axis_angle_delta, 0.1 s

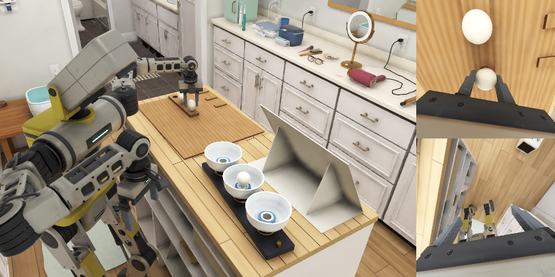R 360 -161 211, 0 0 -100, 0 -100 0, 110. L 90 674 63, 0 0 -100, 83 56 0, 42. Base. Camera 789 -708 881, -34 76 -55, 92 40 0

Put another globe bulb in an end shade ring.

left position: 0.1 -0.2 2.3; gripper: 3.2
base: 0.0 0.0 0.0
